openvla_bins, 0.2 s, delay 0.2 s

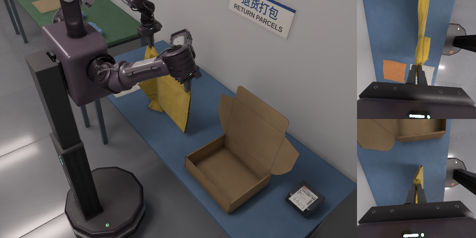R 45 -146 1451, 4 67 74, -79 47 -39, 4. L -144 -389 1566, 5 66 75, -79 48 -38, 4. Base. Camera 2042, 4 -71 -70

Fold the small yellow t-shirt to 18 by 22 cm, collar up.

138 130 142 130 130 126 14 138 131 142 130 130 126 0 128 128 128
